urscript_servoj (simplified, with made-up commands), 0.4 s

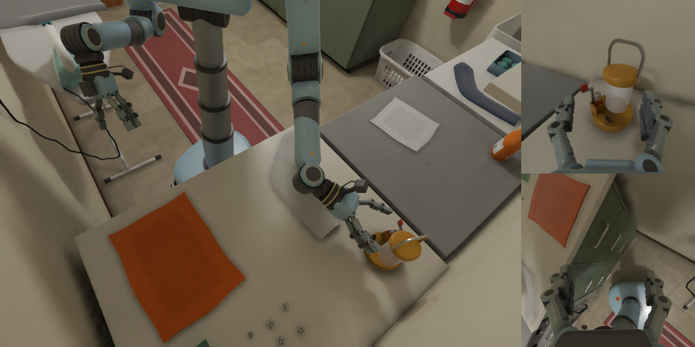R joints -9 -6 126 13 -88 13, 422 -152 981, 46 30 -84, -13 -91 -40, 104. L joints 21 16 57 -68 -59 -83, 572 595 963, 36 91 -20, 93 -37 1, 98. Torso joints 600. Camera 872 282 1602, -53 -2 -85, -17 98 8
right: servoj([-0.1524, -0.1085, 2.1993, 0.2227, -1.5395, 0.2309])
right: rq_move(0)
left: servoj([0.3690, 0.2723, 1.0019, -1.1915, -1.0218, -1.4424])
left: rq_move(14)
set_torso([0.600])

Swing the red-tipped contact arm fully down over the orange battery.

right: servoj([-0.1516, -0.1062, 2.1984, 0.2247, -1.5395, 0.2325])
left: servoj([0.3719, 0.3072, 1.0508, -1.0658, -1.0115, -1.5479])
left: rq_move(0)
